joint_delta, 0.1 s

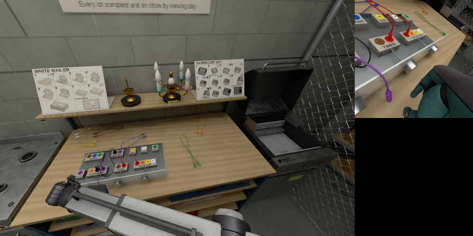R joints -61 85 162 -23 -101 139, 414 494 59, 8 18 -98, 23 -96 -16, 7, tips 15 29 122, 15 66 123, 6 37 87, -9 31 78, -19 32 70. Torso joints 692. Base. Camera 37 153 825, 77 -18 -61, -23 -97 0

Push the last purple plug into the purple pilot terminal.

R507497519493508508501t500500500i500500500m500500500r500500500l500500500 B500500500
